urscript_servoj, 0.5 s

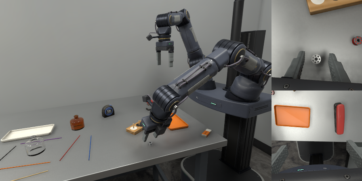R joints -29 26 3 83 -18 82 36, 442 -55 300, 0 0 -100, 0 -100 0, 110. L joints 7 68 -6 42 16 69 80, 670 191 41, 4 -48 -87, -100 -9 0, 44. Torso joints 504. Camera 937 731 410, -36 -90 -27, -92 38 -6
servoj([-0.5134, 0.4543, 0.0437, 1.4473, -0.3184, 1.4376, 0.6299]) # right
rq_move(0) # right
servoj([0.1223, 1.1898, -0.1088, 0.7412, 0.2791, 1.2058, 1.3883]) # left
rq_move(153) # left
set_torso([0.504])

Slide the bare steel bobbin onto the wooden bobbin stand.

servoj([0.1356, 1.2268, -0.1063, 0.7340, 0.2818, 1.1773, 1.3708]) # left
